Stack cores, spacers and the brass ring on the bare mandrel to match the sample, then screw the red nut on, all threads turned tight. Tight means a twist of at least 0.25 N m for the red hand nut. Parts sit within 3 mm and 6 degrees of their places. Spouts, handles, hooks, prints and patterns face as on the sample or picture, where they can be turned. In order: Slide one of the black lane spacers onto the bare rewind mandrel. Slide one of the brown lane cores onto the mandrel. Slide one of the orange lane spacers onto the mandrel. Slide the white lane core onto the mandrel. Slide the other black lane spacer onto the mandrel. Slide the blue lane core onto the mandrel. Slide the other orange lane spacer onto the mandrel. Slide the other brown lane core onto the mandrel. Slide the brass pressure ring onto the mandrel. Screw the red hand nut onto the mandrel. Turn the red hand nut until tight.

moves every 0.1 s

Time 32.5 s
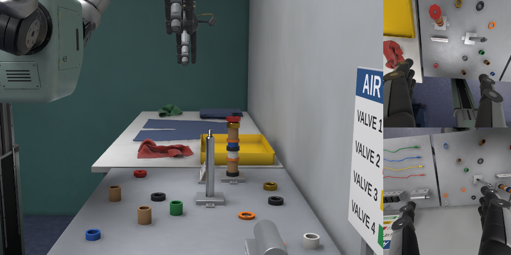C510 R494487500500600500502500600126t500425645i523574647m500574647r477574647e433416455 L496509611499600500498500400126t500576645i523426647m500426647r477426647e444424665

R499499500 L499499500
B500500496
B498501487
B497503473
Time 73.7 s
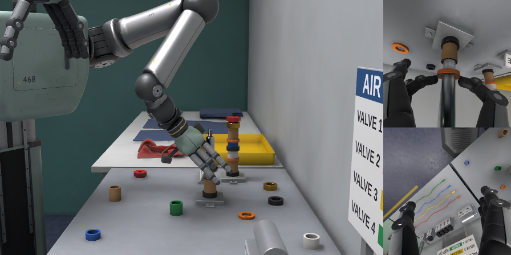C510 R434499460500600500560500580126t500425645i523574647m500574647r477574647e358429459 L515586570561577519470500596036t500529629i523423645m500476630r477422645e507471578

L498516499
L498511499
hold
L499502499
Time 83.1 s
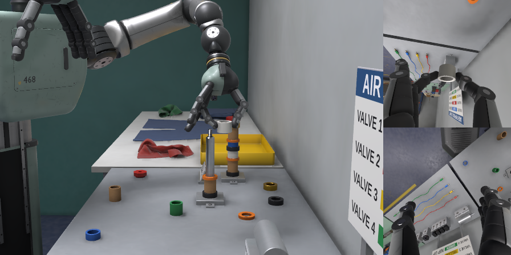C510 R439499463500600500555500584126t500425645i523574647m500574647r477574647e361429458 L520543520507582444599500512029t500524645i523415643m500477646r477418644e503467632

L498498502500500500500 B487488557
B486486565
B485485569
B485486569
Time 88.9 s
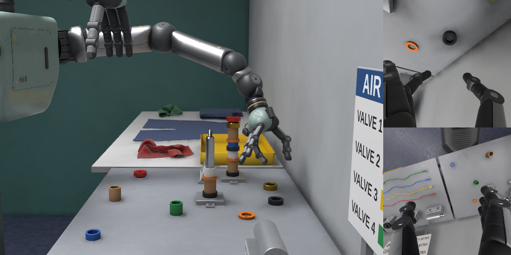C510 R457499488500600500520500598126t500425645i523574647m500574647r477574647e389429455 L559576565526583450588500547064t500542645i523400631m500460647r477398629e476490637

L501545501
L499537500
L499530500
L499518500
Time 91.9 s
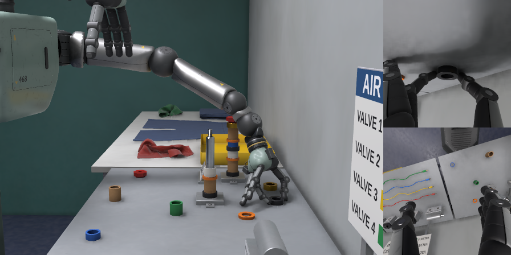C510 R457499488500600500520500598126t500425645i523574647m500574647r477574647e389429455 L560605565527583451588500547039t500530645i523403634m500473647r477400631e477510629

Lt500492498i500505504m500512497r500506505
Lt500496499i500505503m500507498r500506505
L499498500t500494499i500505503m500509498r500506505
L499496500t500493498i500505504m500511497r500507504e501496496
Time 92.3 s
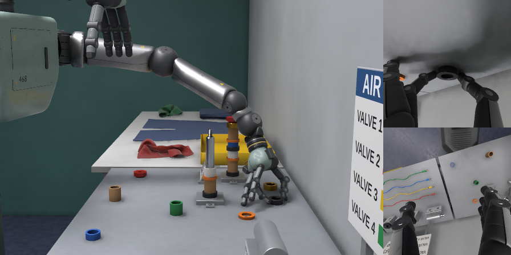C510 R457499488500600500520500598126t500425645i523574647m500574647r477574647e389429455 L560605565527583450588500547039t500530645i523407637m500473647r477407637e477510629

L499492501t500492498i500507504m500512497r500507504
L498487500t500493498i500507504m500511497r500507504
L499481501t500496499m500507498r500506504
L498470500t500497500i500504502m500506499
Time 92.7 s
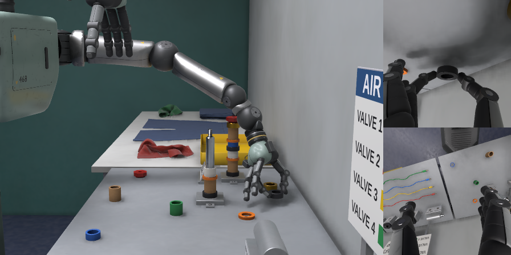C510 R457499488500600500520500598126t500425645i523574647m500574647r477574647e389429455 L559599565527583451588500547039t500529645i523414641m500473646r477415641e477505631

L497459499i500501500r500501501
L491455495i500499499r500498499
L482456489t500496499i500497499r500497498
L474462483
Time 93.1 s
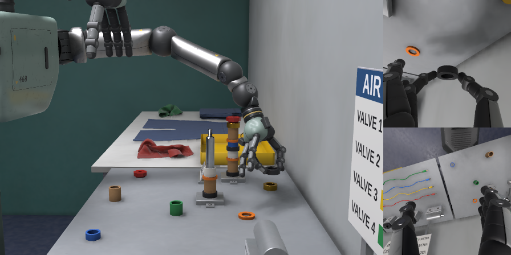C510 R457499488500600500520500598126t500425645i523574647m500574647r477574647e389429455 L556582563527583450588500547040t500530645i523414641m500473647r477414641e476493637

L467467481
L466466485e493475513
L468462493i500499499r500499499
L471458502t500496499m500507498
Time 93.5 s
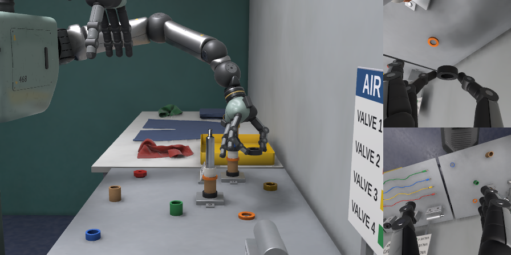C510 R457499488500600500520500598126t500425645i523574647m500574647r477574647e389429455 L541565557527583450588500548040t500530645i523412640m500472647r477413640e473482645

L473458509
L472460514t500495499i500501500m500508498r500500501
L468466517t500494499i500503502m500509498r500502502
L464476518t500493498i500506503m500510497r500505503e481487528
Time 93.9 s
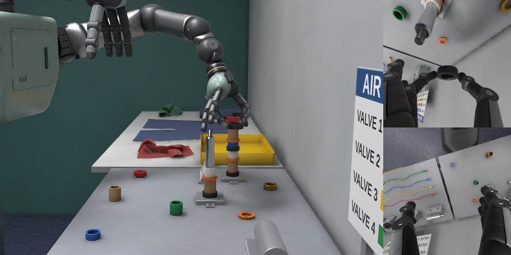C510 R457499488500600500520500598126t500425645i523574647m500574647r477574647e389429455 L530550562527582450588500548039t500530645i523413640m500473646r477412640e466474657

L462487519t500492498i500507504m500511497e481492528
L466496517m500513497r500504502e484499525
L473500514t500491498i500505502r500505502e488502519
L481502509t500493498m500511497r500505502
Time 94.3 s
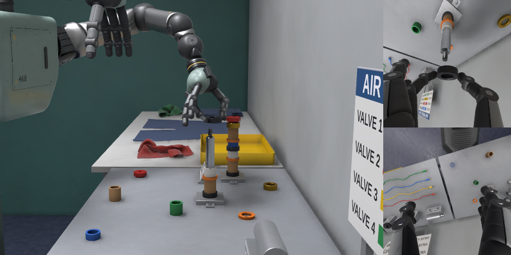C510 R457499488500600500520500598126t500425645i523574647m500574647r477574647e389429455 L514547570527582450588500548039t500529645i523421644m500473646r477419644e458472668

L489501505t500496499i500501500m500507498r500503501
L495500502t500497499i500496498m500506499r500497499
Li500493497r500494497
Li500493497r500494497
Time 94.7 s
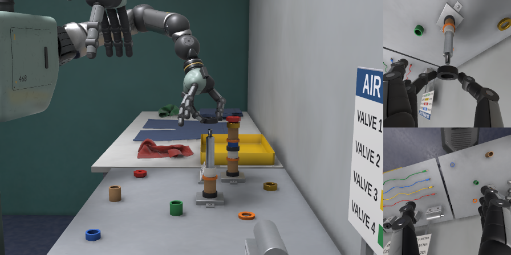C510 R457499488500600500520500598126t500425645i523574647m500574647r477574647e389429455 L513548571527582450588500547040t500530645i523417642m500473647r477417643e457472670

Lt500496499r500495498
Lt500495499i500499499m500508498r500498499
Lt500494499i500502501m500510498r500502501
Lt500493498i500504502m500511497
Lt500496499m500506498r500503502
L498500500i500499500m500505499r500500499
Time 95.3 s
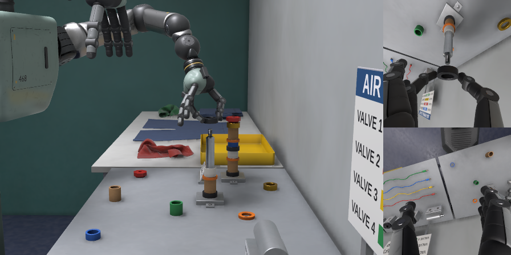C510 R457499488500600500520500598126t500425645i523574647m500574647r477574647e389429455 L513548571526583450588500547039t500530645i523417643m500473646r477416642e457472670

L498505499i500497498r500498499
L499510499t500495499m500508498
L499514499i500500499m500509498r500499500
L499516499t500494499i500503501m500511498r500503502
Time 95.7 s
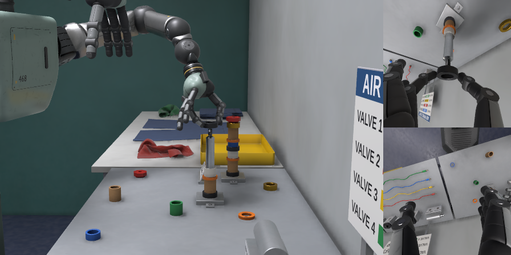C510 R457499488500600500520500598126t500425645i523574647m500574647r477574647e389429455 L512552570526583450588500547039t500530645i523415641m500473646r477414641e458474670

L499515500t500493498i500505503m500512497r500504502
L499514500t500492499m500513497r500504502
L498514500t500494499i500504502m500508498
L499514500t500496500i500499500m500505499r500500499
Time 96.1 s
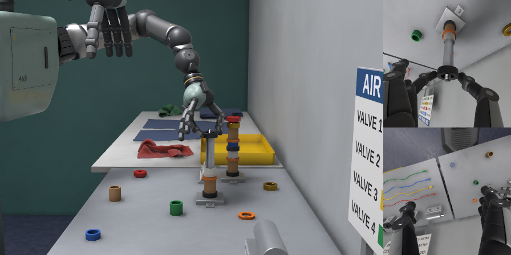C510 R457499488500600500520500598126t500425645i523574647m500574647r477574647e389429455 L512559570526583450588500547039t500530645i523420644m500473647r477418644e459478669

L499520500i500496498r500497498e504508498
L499525500i500494497r500495497e505508496
L499529500t500496499i500495497r500495498
L500529499
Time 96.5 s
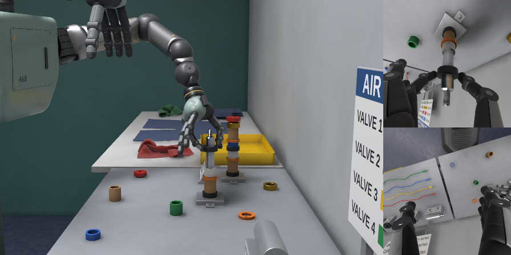C510 R457499488500600500520500598126t500425645i523574647m500574647r477574647e389429455 L512569570526583450588500547040t500530645i523415642m500473647r477414641e461482668

L499527500
L499521500i500498499r500499499
L499514500
L499508500
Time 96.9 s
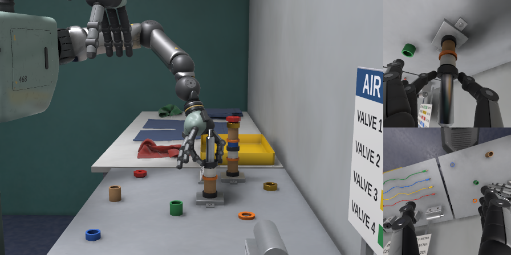C510 R457499488500600500520500598126t500425645i523574647m500574647r477574647e389429455 L512579570526583450588500547040t500530645i523413640m500473647r477413641e463487667

L499504500
hold
Lm500507498
Lt500495499i500502501m500508498r500501501
Lt500494499i500504502m500510498r500504502
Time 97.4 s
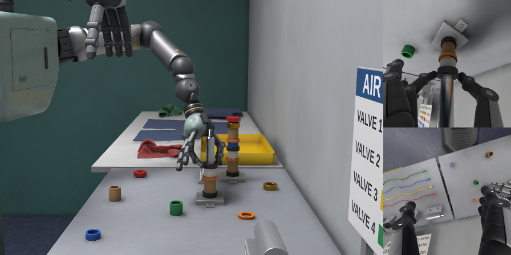C510 R457499488500600500520500598126t500425645i523574647m500574647r477574647e389429455 L512580570527583450588500547039t500530645i523412640m500473646r477412640e463487667

Li500505503m500509498r500505503
Lt500498499i500501500m500504499r500501500
L499499500500499500500t500501500i500497498m500499500r500497498
L496498504i500496498
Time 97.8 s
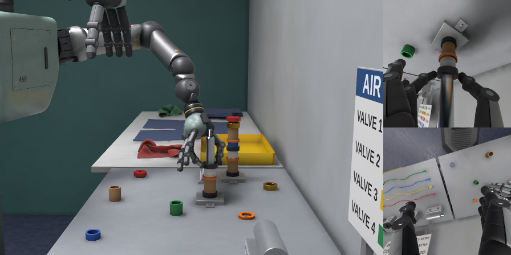C510 R457499488500600500520500598126t500425645i523574647m500574647r477574647e389429455 L512580570527583450588500548040t500530645i523415641m500472646r477415641e463487667

L492496511500501500500t500501500m500499500
L481494518t500501500m500499500
L468492520t500503500i500499500m500497500r500498499e480496524
L458496507t500506500i500493495m500494500r500493496
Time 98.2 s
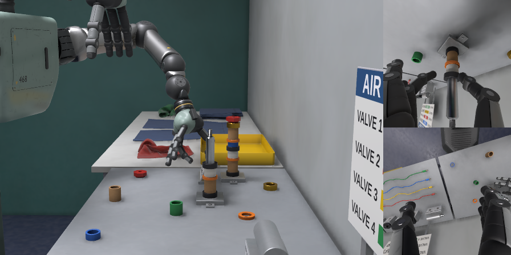C510 R457499488500600500520500598126t500425645i523574647m500574647r477574647e389429455 L502578577527582450588500547044t500532645i523411639m500470646r477412639e457487675

L453503489t500506500i500490493m500493500r500489493
L452508477i500490492r500489492
L454509471i500492494r500492494
L456508467i500495496r500495496e523501471
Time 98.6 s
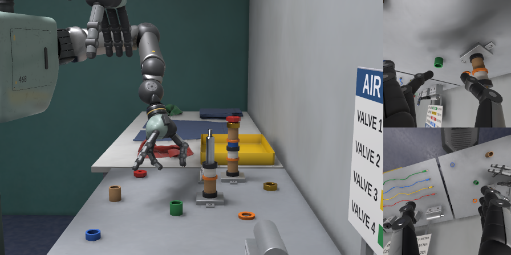C510 R457499488500600500520500598126t500425645i523574647m500574647r477574647e389429455 L482581567526583450588500547055t500537645i523400631m500464646r477399631e459489673

L459508464e528500460
L464508460i500499499r500499499
L467508456
L470508454
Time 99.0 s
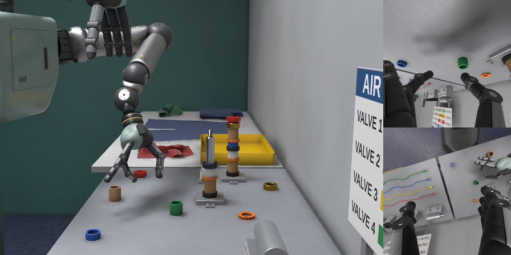C510 R457499488500600500520500598126t500425645i523574647m500574647r477574647e389429455 L467585549526583450588500547055t500537645i523399631m500464646r477399631e471490652

L471508454i500498498r500498498e522504431
L471508454
L471507454
L471508455
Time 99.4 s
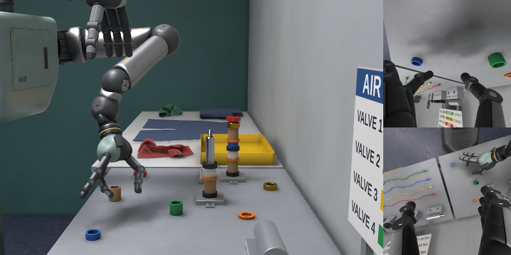C510 R457499488500600500520500598126t500425645i523574647m500574647r477574647e389429455 L455589529526583450588500547055t500537645i523400631m500464646r477399631e478492622

L471508455e497511434
L472508456e491510438
L473508457e488512443
L477512466e488514456
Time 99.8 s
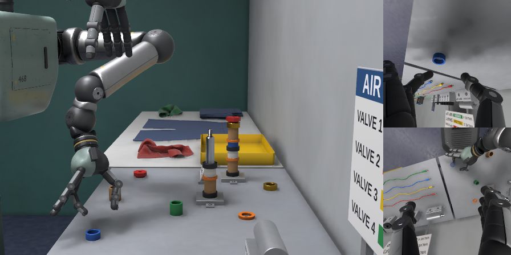C510 R457499488500600500520500598126t500425645i523574647m500574647r477574647e389429455 L445592512526583451588500547055t500537645i523400631m500464646r477399631e475497594

L484516477
L492516488
L497512496
L499507501
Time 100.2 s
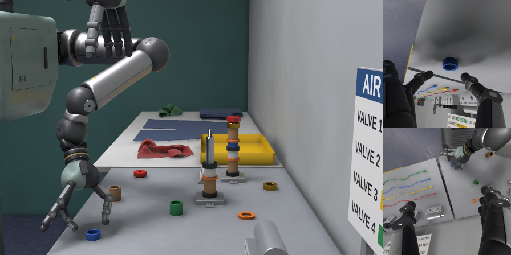C510 R457499488500600500520500598126t500425645i523574647m500574647r477574647e389429455 L440599505527583451588500547055t500537645i523400631m500464646r477399631e471503585

hold
hold
hold
hold
hold
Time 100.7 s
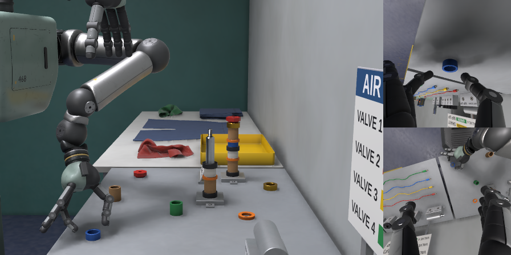C510 R457499488500600500520499598126t500425645i523574647m500574647r477574647e389429455 L440600505526583450588500547055t500537645i523400631m500464646r477399631e472504586

hold
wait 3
L502505501t500497500i500498498m500503500r500498498
L504510501t500495500m500505500
L504511501
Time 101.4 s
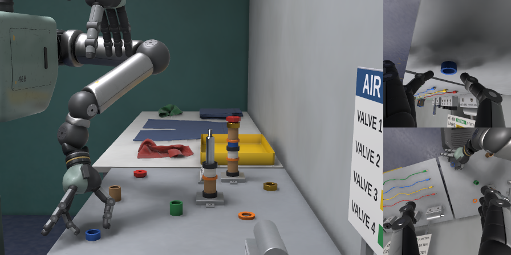C510 R457499488500600500520499598126t500425645i523574647m500574647r477574647e389429455 L441602505526583451588500547052t500536645i523400631m500466646r477399631e472505586

L502508501t500495500m500505500r500498498
L499504501t500495500m500505500
L499501501t500495500m500505500
Lt500495500m500505500
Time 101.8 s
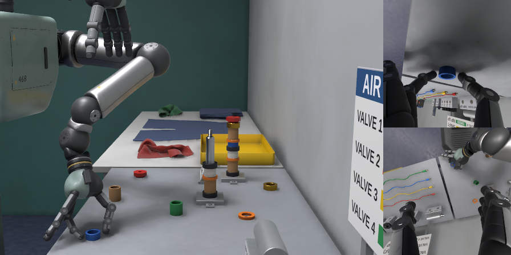C510 R457499488500600500520499598126t500425645i523574647m500574647r477574647e389429455 L442605505526583450588500547041t500530645i523400632m500472647r477400631e472507587

Lt500495500m500505500
L499499501t500495500m500505500
Lt500495500m500505500
Lt500495500m500505500
Lt500498499m500504499r500498498
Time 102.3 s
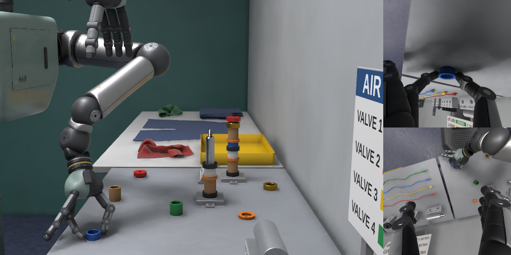C510 R457499488500600500520499598126t500425645i523574647m500574647r477574647e389429455 L442605505526583450588500547031t500525645i523400632m500477647r477400631e472507587

Lt500495498i500500499m500509497r500501500
Lt500492497i500504503m500514495r500504503
Li500506505m500513496r500506505
Lt500491498i500505504m500513496r500505504
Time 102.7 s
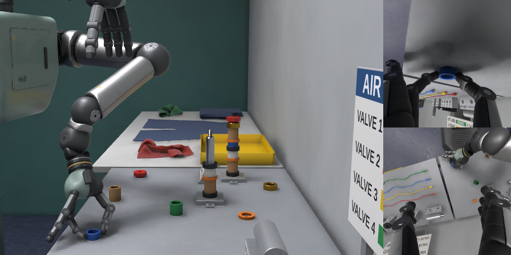C510 R457499488500600500520499598126t500425645i523574647m500574647r477574647e389429455 L442605505526583450588500547029t500525645i523406637m500478646r477406637e472507587

Li500504502r500503502
L499496501i500503502r500503502
L499492501
L499486501i500505503r500503502
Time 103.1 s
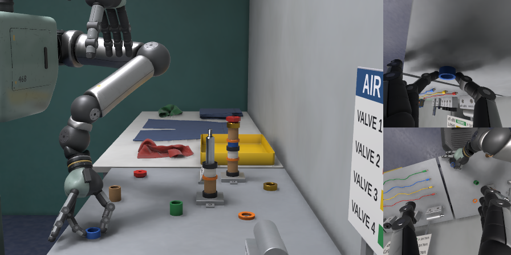C510 R457499488500600500520499598126t500425645i523574647m500574647r477574647e389429455 L442603505526583450588500547029t500524645i523410639m500478646r477410639e472506587

L501480503e502486503
L508472509e505478512
L517466517i500503502e509472525
L526466526e511471540
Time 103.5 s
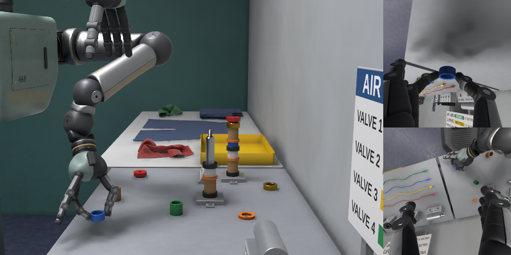C510 R457499488500600501520499598126t500425645i523574647m500574647r477574647e389429455 L446592509526583450588500547029t500524645i523415642m500478646r477413641e474497592

L531468531e510472549
L532470531e507476551
L532471531i500499499e503478553
L532470531e499479555
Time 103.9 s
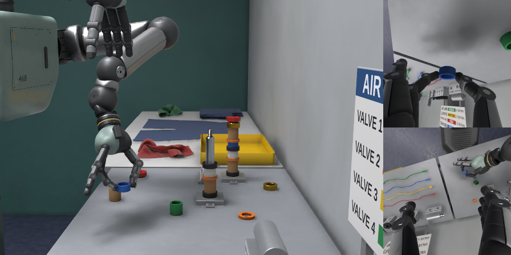C510 R457499488500600500520500598126t500425645i523574647m500574647r477574647e389429455 L460579522526583450588500547029t500524645i523416643m500478646r477413641e477486614

L532470531e494479553
L532470532i500502501
L531470531
L532469532
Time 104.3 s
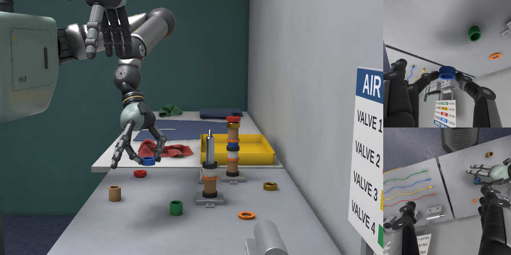C510 R457499488500600500520499598126t500425645i523574647m500574647r477574647e389429455 L474566535526583450588500547029t500524645i523417643m500478646r477413641e474478638

L533470532
L533470531
L532471530e482491534
L533475532e482493531
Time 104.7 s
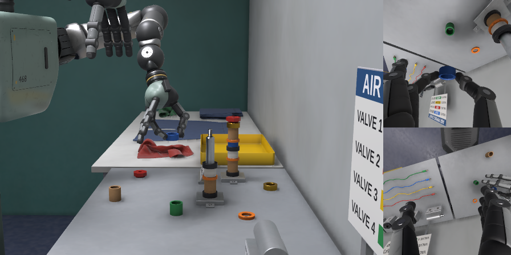C510 R457499488500600500520500598126t500425645i523574647m500574647r477574647e389429455 L489553549526582450588501547029t500524645i523418643m500478646r477413641e466474656

L534479533e483498528
L535485534e485503525
L534492533e488504520
L530497529
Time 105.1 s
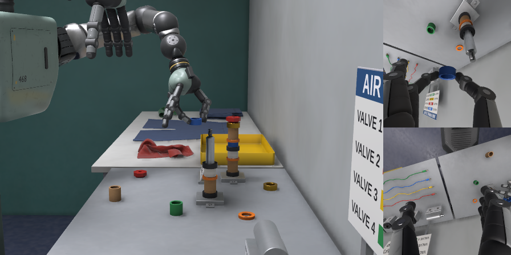C510 R457499488500600500520500598126t500425645i523574647m500574647r477574647e389429455 L504547563526582450588501547029t500524645i523418643m500478646r477413641e459474668

L524501523
L515502515
L508501508
L503499503
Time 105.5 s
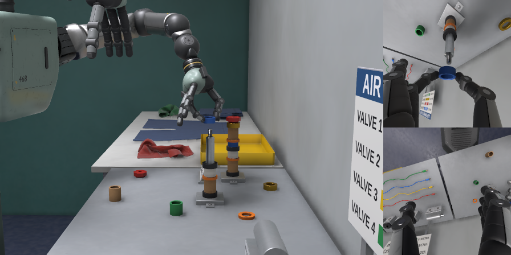C510 R457499488500600500520500598126t500425645i523574647m500574647r477574647e389429455 L512548571526583450588501547029t500524645i523418644m500478646r477413641e457476671

L500499501
hold
hold
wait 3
L498499498
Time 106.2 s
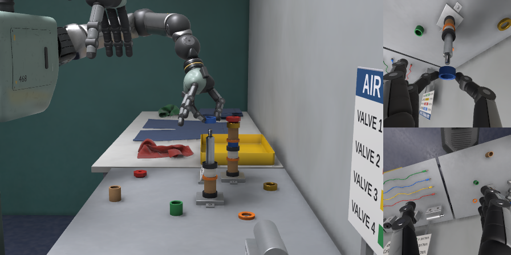C510 R457499488500600500520500598126t500425645i523574647m500574647r477574647e389429455 L513548571526583450588500547029t500524645i523418644m500478646r477413641e457476671

hold
hold
hold
L499505499
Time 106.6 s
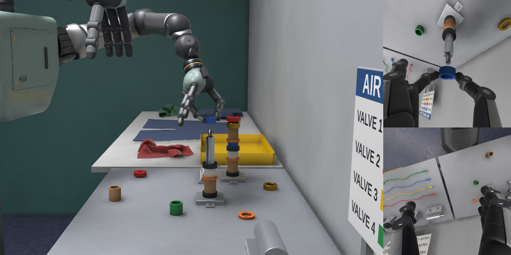C510 R457499488500600500520500598126t500425645i523574647m500574647r477574647e389429455 L512548570526583450588500547029t500524645i523418644m500478646r477413641e457476671

L499512498
L500516498
L500516499
L499515500
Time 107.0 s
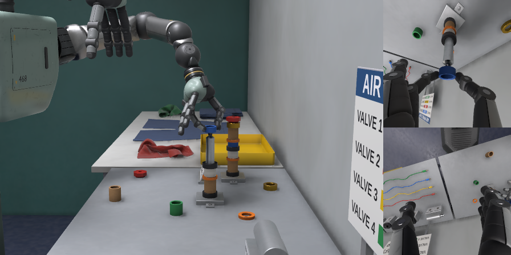C510 R457499488500600500520500598126t500425645i523574647m500574647r477574647e389429455 L513555570526583450588501547029t500524645i523418644m500478646r477413641e459479670

L498515500
L499516500
L499518500
L499525500e505509496
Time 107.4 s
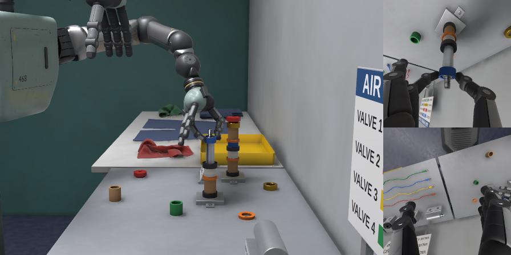C510 R457499488500600500520500598126t500425645i523574647m500574647r477574647e389429455 L513563570526583450588500547029t500525645i523418644m500478646r477413641e460483670

L499530499e505512497
L499528499e505512496
L499523499
L499516499
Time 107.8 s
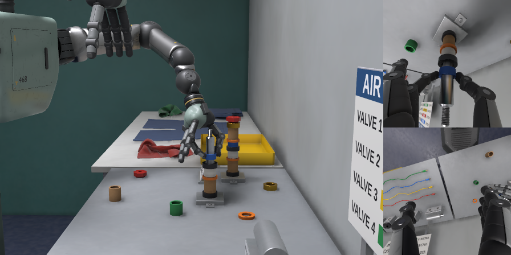C510 R457499488500600500520500598126t500425645i523574647m500574647r477574647e389429455 L512575570526583450588501547029t500525645i523418644m500478646r477413641e462487669

L499510499
L499504499
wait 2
Li500501500m500512497
Lt500500501i500498499m500504500r500498498
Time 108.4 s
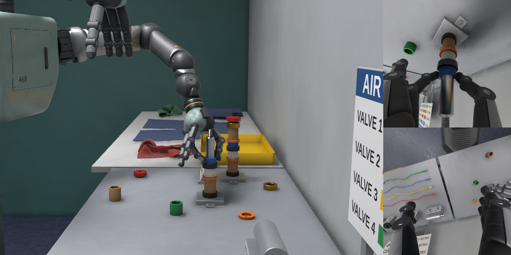C510 R457499488500600500520500598126t500425645i523574647m500574647r477574647e389429455 L512576570526583450588500547029t500525645i523418644m500478646r477413641e462489668

Lt500519506i500490494m500485505r500493495
Lt500539504i500486492m500461504r500491494
Lt500546499i500487491m500453500r500489492
Lt500536495i500489492m500466496r500491493
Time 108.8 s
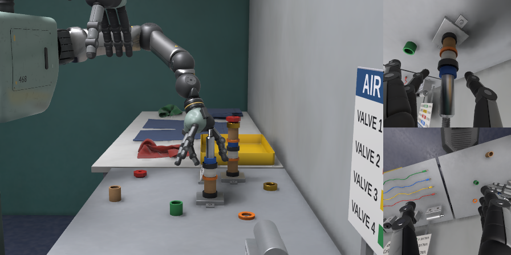C510 R457499488500600500520500598126t500425645i523574647m500574647r477574647e389429455 L512576570526583450588500547091t500554651i523406636m500446652r477404635e462489668

Li500491493m500480495
Lr500496496
Lt500505498
L499499501t500501499m500500499
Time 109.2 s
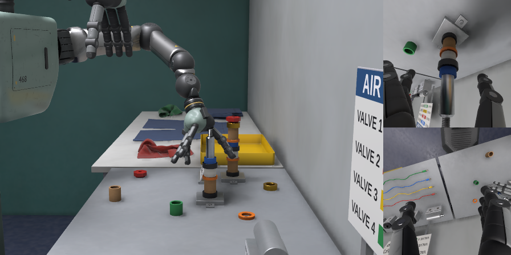C510 R457499488500600500520500598126t500425645i523574647m500574647r477574647e389429455 L512576570526583450588500547126t500574646i523398630m500427647r477400632e462489668

L496498505t500497499m500505499
L492496512t500493500m500508500
L486492524t500491500m500510500
L479489530t500490500m500510500
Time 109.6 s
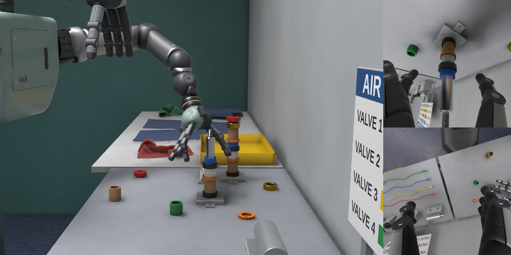C510 R458499488500600500520500598126t500425645i523574647m500574647r477574647e389429455 L510575575526583450588500547115t500568646i523399630m500435647r477401633e458489674

L471487519502497501500t500491500m500511500
L465486500503495503500t500493499m500511500e496489502
L467488477504494504500t500494499m500511500e514483482
L471491461505493505500t500494499m500511499e529480461
